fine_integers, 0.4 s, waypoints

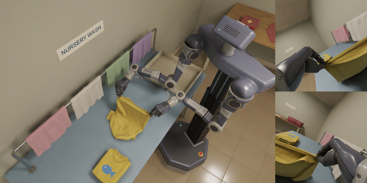R 564 -322 1007, 50 39 -78, 76 24 61, 0, tips 15 37 125, 23 48 125, 6 48 126, -10 43 56, -22 42 51. L 427 -67 1009, 63 -5 -78, -77 -21 -61, 0, tips 15 -41 125, 24 -47 125, 8 -51 126, -10 -43 56, -22 -42 51. Base. Camera 869 534 2218, -29 -54 -79, -90 44 3
56418,-32172,100667,15550,23053,9360,0,1496,3683,12473,2317,4780,12484,551,4849,12595,-999,4295,5594,-2171,4151,5098,42686,-6685,100853,-20441,16821,-7741,0,1517,-4054,12529,2400,-4736,12477,843,-5089,12634,-1012,-4316,5594,-2180,-4176,5100,0,0,0

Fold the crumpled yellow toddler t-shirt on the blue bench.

51961,-34439,95667,15526,23169,9394,0,1697,5678,11710,2054,3922,12108,515,3810,11996,-1028,4246,5618,-2134,4151,5100,38230,-8952,95853,-20751,16381,-7604,0,1712,-6180,11674,2075,-3892,12131,557,-4034,12052,-1025,-4342,5571,-2142,-4175,5102,-20,-12,6
